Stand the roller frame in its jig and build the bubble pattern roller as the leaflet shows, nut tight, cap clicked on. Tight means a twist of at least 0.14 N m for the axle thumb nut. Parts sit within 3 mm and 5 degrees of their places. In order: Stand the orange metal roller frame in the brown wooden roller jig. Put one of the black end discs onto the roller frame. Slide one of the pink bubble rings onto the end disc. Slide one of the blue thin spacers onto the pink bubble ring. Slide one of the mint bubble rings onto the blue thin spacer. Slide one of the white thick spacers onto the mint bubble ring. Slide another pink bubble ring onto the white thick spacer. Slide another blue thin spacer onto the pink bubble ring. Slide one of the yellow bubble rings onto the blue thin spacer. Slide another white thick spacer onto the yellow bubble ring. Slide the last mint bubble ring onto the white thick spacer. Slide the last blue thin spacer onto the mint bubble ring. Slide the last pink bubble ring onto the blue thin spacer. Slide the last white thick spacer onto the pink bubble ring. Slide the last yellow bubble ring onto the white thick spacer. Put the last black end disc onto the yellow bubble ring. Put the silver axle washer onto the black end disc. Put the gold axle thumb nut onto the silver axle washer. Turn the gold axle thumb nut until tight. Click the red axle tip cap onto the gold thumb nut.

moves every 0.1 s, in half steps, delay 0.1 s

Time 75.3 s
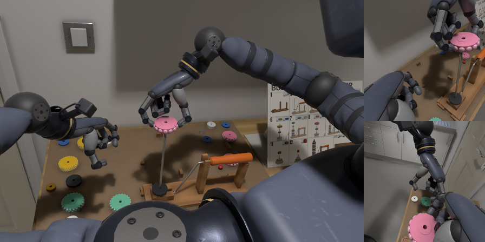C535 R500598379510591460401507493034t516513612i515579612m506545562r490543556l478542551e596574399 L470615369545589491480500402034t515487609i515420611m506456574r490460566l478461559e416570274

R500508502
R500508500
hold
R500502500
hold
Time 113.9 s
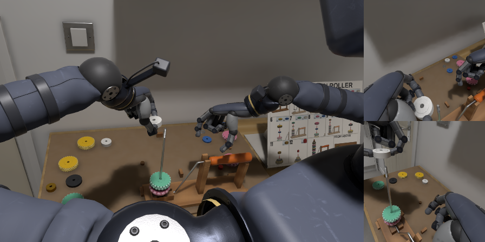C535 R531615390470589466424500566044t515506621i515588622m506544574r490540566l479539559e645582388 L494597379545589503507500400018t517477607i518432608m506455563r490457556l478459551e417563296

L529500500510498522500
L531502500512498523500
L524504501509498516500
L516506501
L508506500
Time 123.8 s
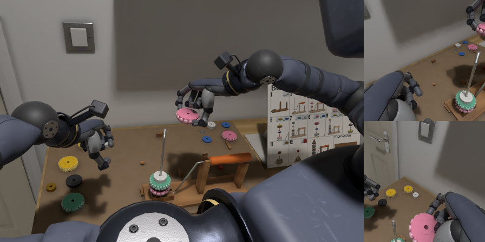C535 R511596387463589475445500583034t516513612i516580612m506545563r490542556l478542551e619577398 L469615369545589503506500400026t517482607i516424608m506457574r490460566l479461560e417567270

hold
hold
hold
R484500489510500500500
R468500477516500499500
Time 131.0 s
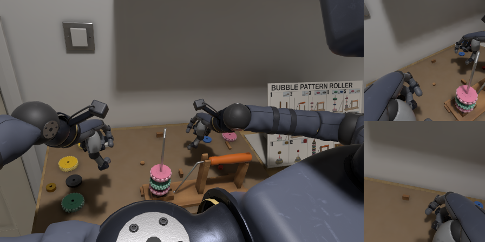C535 R522641424457590500498499600044t515506621i515587622m506544574r490541566l479540559e624596392 L470615369545589503506500400026t517482607i516424608m506457574r490460566l479461560e417567270

R566538578500526502500e529504489
R571538573500522502500e531506488
R575538572500520502500e531504488
R572536567500520502500e529504487
R558528555500516502500
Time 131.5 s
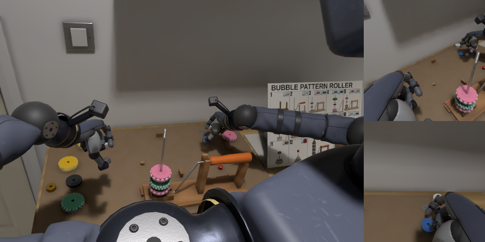C535 R540651445456589509519500598044t515506621i515587622m506544574r490541566l479540559e632598389 L470615369545589503506500400026t517482607i516424608m506457574r490460566l479461560e417567270

R540520536500510502500
R520510520500506500500
R507502505
hold
hold
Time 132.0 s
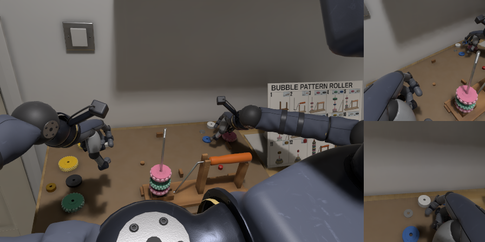C535 R548654452456589512526500597044t515506621i515587622m506544574r490541566l479540559e634598388 L470615369545589503506500400026t517482607i516424608m506457574r490460566l479461560e417567270

R494512501t500501498i500496494
R487524504t501508490i501489486
R485530503t501510491i500494495
R485530503t500506497i500499501m500500499r500500499l500500499
R485528503t500501495i501498496m500499500r500499500l500499500
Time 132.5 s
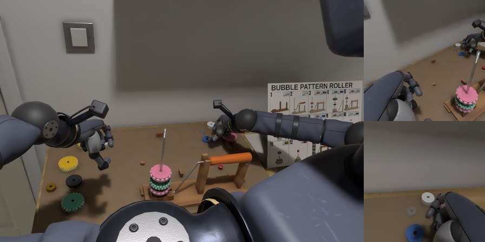C535 R545659452456589512526500597031t516515612i515579613m506544574r490541566l479540559e632600388 L469615369545589503506500400026t517482607i516424608m506457574r490460566l479461560e417567270

R487526504t500501495i501499493
R489524502i501499494m500500501r500500501
R491520502t499498501i499502500
R491514502t500502500i500497499m500500499r500501499
R494510501t501502498i500499499m500500499r499500500e491500502
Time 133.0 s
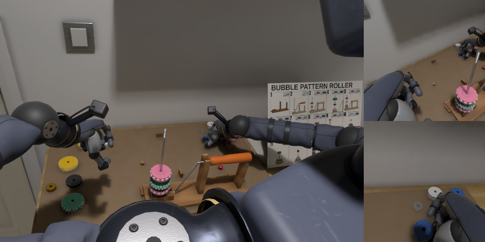C535 R542666453456589512526500597031t515515609i516578609m506543574r490540566l479539559e627604387 L470615369545589503506500400026t517482607i516424608m506457574r490460566l479461560e417567270

R498508500t500502499i500498499r500500499
Rt501505499i501496499m500500497r500500497l500501498
Rt500500499i500500501m500500501r500500501l500500501
Ri500501500r500500501l500500501
Rt500503500i500496501
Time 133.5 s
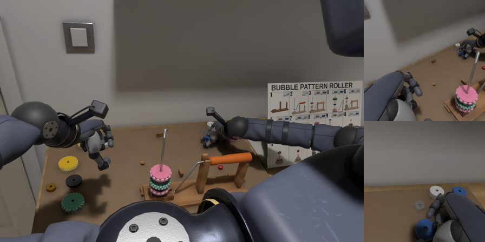C535 R541666453456589512526500597025t517519606i517574607m506543573r490540565l478539559e626604388 L470615369545589503506500400026t517482607i516424608m506457574r490460566l479461560e417567270

hold
Rt500504500
Rt500503500i501495500
Ri501495500
Rt500499500i500499500
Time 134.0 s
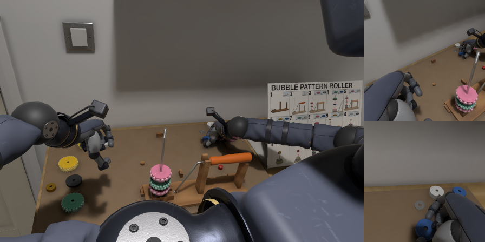C535 R541666453456589512526500597019t517522606i517569608m506543574r490540566l478539560e626604388 L470615369545589503506500400026t517482607i516424608m506457574r490460566l479461560e417567270

Rt500502499i500498498m500500499r500500499l501500499
Rt500505498i501495497m500500497r500500497l501500497
R500498500t500508498i501493497
R502482500t500505499i501495499m500500497r500500497l501500497
R500462500t499502499i500497499m500500497r500500497l501501497
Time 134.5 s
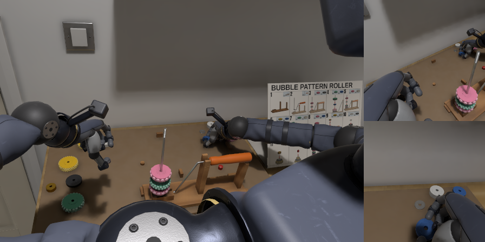C535 R541666453456589511526500597017t517523606i517568607m506543572r490540563l479539557e626604388 L470615369545589503506500400026t517482607i516424608m506457574r490460566l479461560e417567270

R497440493502496500500t500501499m500500497
R491426482500492500500i500497499m500500497r500500497l500501498e520466510
R481422462500486500500m500500497r500501498e523464509
R471428441500478500500m500500497l500501499e521468506
R466432428500472500500t500502499i501496499r500501498l500501499
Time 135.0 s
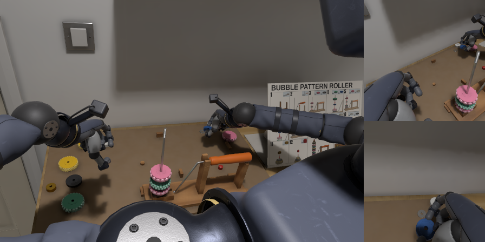C535 R539649447455589509519500598017t517523606i517569607m506544567r490541559l479540554e630598389 L470615369545589503506500400026t517482607i516424608m506457574r490460566l479461560e417567270

R464434425500472500500t500503499i501495498m500501498l500501498
R462434425498472500500t500504499i501494498m500501498r499501498
R462436425498470500500t500505499
R464436425500470500500t500505498i501493498m500501498r500501499e500468510
R464436425500472500500r500501499
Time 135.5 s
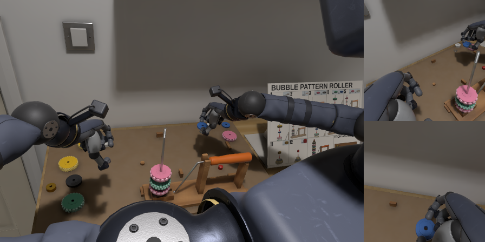C535 R529632427455589497493499600018t517524607i517568607m506545564r490542557l479541552e633591391 L470615369545589503506500400026t517482607i516424608m506457574r490460566l479461560e417567270

R462434425498472500500t500508497i501491497
R460434423498470500500t500506498i501492498
R462434425500470500500t500505498r500501499
R462434425500472502500i501493498
R464436425498472500500t500504498i501494498e468462516
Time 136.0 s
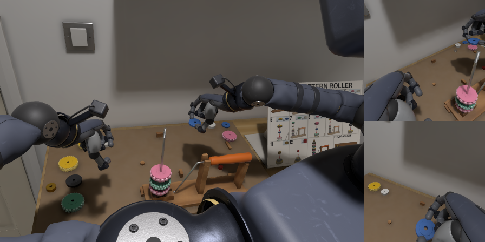C535 R519614406457589486467499594018t517524607i517568608m506545563r490543556l479541551e630584394 L470615369545589503506500400026t517482607i516424608m506457574r490460566l479461560e417567270

R462436425498472500500t500505498
R460436425500472500500i501493497
R458442426500474500500
R460464445500482500500t500504498i501494498
R464488464t500503498i501495498m500499501r500500501
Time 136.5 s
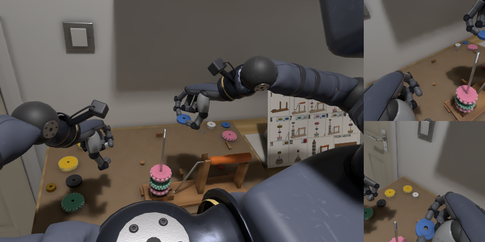C535 R509598386462589476446500584018t517524607i517568608m506545563r490543556l479541551e619575398 L470615369545589503506500400026t517482607i516424608m506457574r490460566l479461560e417567270

R477500483m500499502r500499501l500500501
hold
R502500500t500503499r500499501
hold
R498500498
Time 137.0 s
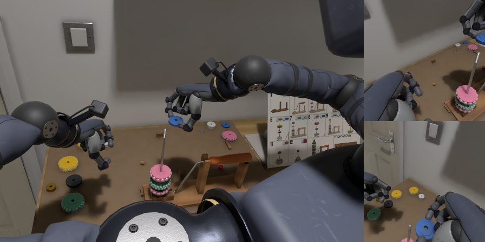C535 R505598383462589475444500583017t517524607i517568608m506544564r490542557l478541552e613574399 L470615369545589503506500400026t517482607i516424608m506457574r490460566l479461560e417567270

R489500494505498505500
R480500486511498508500
R477502481513500509500
R479504484511502506500
R484506489e482502500
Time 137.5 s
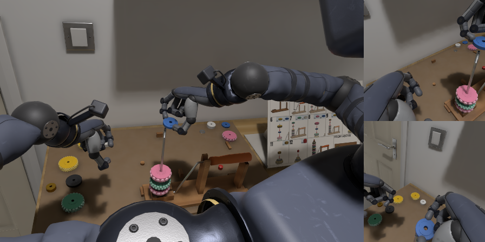C535 R501598380458589481444491583017t517524607i517568608m506544564r490542558l478541552e610576399 L470615369545589503506500400026t517482607i516424608m506457574r490460566l479461560e417567270

R489506494502500502500e488498500
R495506497
R500506498
R500504500
R500508500
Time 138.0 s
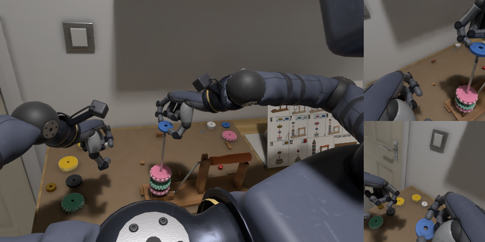C535 R499600379457588483445489582017t517524607i517568608m506544564r490542558l478541552e607576399 L470615369545589503506500400026t517482607i516424608m506457574r490460566l479461560e417567270

R500508500
R500508500
hold
hold
hold
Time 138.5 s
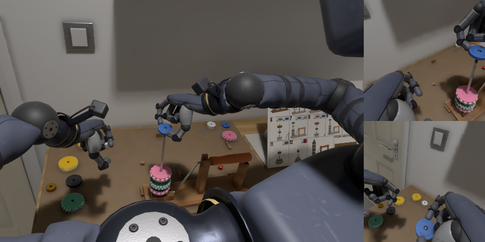C535 R499602379457588483444489582017t517524607i517568608m506544564r490542558l478541552e607578399 L470615369545589503506500400026t517482607i516424608m506457574r490460566l479461560e417567270

R502510498
R502520498
R502524498
R500524498
R500522498
R500516500
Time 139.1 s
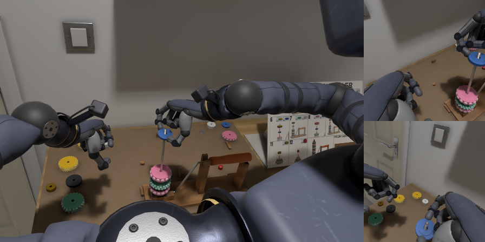C535 R499606379457588483444489582017t517524607i517568608m506544564r490542558l478541552e608581399 L469615369545589503506500400026t517482607i516424608m506457574r490460566l479461560e417567270

R502508500
hold
hold
hold
R500520502495500495500
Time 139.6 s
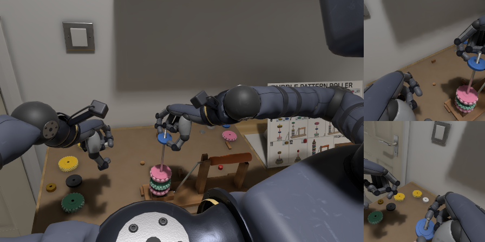C535 R499608379457588483445489582017t517524607i517568608m506544564r490542558l478541552e608582398 L469615369545589503506500400026t517482607i516424608m506457574r490460566l479461560e417567270

R500544502487500491500
R500570502484500491500e499524494
R500586502485500491500
R500594502
R500592500498500498500t499503498i500496499m500500501l501499501
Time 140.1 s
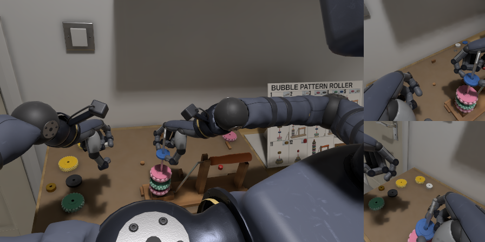C535 R499624379463589473444502583017t517524607i517568608m506544564r490542558l478541552e608587397 L469615369545589503506500400026t517482607i516424608m506457574r490460566l479461560e417567270

R502568500r500500501
R500538498m500500501
R500514500
hold
Ri501495499
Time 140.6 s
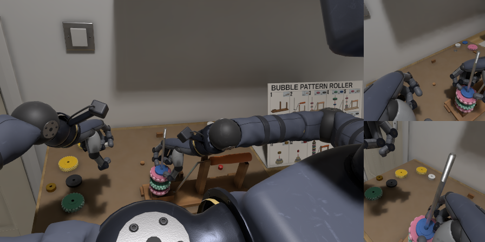C535 R499637379464589473444502583017t517524606i517569608m506544566r490542559l479540553e609596394 L470615369545589503506500400026t517482607i516424608m506457574r490460566l479461560e417567270

R500502500
Rt500502499i501496499 L497502504500498500500t499504501i499496501
Rt500501500i500499500 L488510518500492500500t498509509i498488513
Rt500499500i500501500 L474522536500484500500t499512515i499488515
Rt499498500i499502500 L460534555500476500500t499510513
R502500502t499496501i499503500 L453544570500470500500
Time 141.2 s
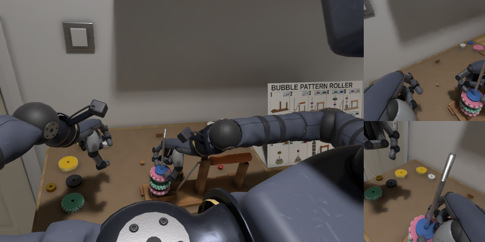C535 R500637379464589473444502583018t517524606i517570608m506544566r490542559l479540553e609596394 L467617373545589505512500401041t515490616i515413620m506457574r490460566l479461560e417567272

R511492506t499495501i499504500e511486504 L448546577500468500500
R522482515t499495500i499506500m500499504r500499503l500499502 L447546579500468500500
R542464527t500498499m500500506r500499505l500500503 L448546577502466502500
R558450534i500501499m500500506l500500503 L448546577502466502500e507514567
R573444535m500500504r500499504l500500503 L448546577502466502500
